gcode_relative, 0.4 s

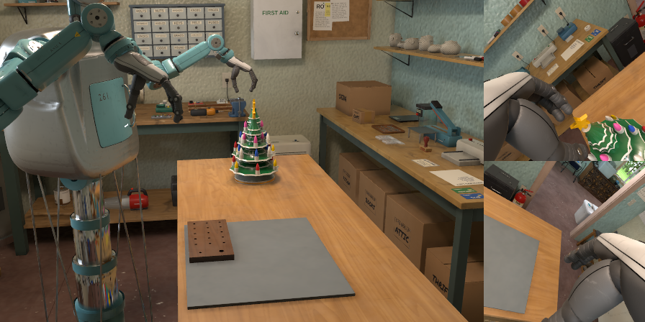R 429 -371 413, 0 0 -100, 100 0 0, 96, tips 15 -12 123, 21 106 124, 4 106 125. L 349 669 323, 5 -1 -100, -92 -40 -4, 44, tips 15 -18 124, 24 -76 125, 7 -77 125. Base. Camera 914 -1379 619, -26 93 -28, 96 27 -2

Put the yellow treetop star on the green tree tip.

T2 G91 G1 X-72.6 Y-34.8 Z0.0 A0.0 B0.0 C0.0 S44.8
